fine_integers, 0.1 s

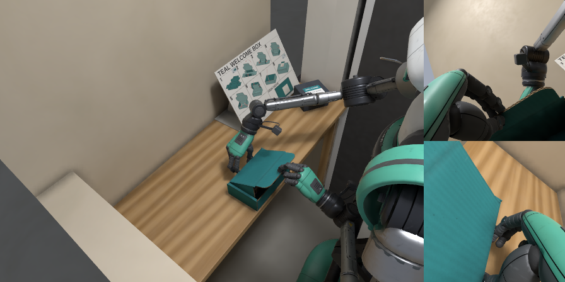R 507 -16 50, -1 0 -100, 26 97 -1, 45, tips 15 17 124, 23 77 125, 6 77 126, -10 40 66, -21 39 60. L 341 5 137, 94 -11 -31, -31 3 -95, 0, tips 15 -40 124, 23 -52 125, 7 -53 125, -10 -41 58, -22 -41 52. Base. Camera 108 590 910, 47 -54 -70, -82 -55 -13
50654,-1591,4964,-4029,-31047,60,4488,1462,1698,12429,2344,7676,12544,647,7697,12579,-969,4019,6568,-2135,3914,5954,34126,513,13715,-13736,15317,-11187,0,1530,-3974,12395,2316,-5245,12543,709,-5261,12538,-1002,-4126,5762,-2151,-4054,5230,0,0,0

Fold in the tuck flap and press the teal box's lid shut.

50617,-1558,4935,-4014,-31033,55,4513,1488,1703,12432,2368,7637,12541,645,7703,12576,-971,4023,6547,-2124,3934,5933,34178,410,11686,-13320,14835,-11592,0,1727,-5629,11760,2124,-4384,12197,590,-4442,12150,-1002,-4226,5563,-2151,-4154,5130,5,3,0
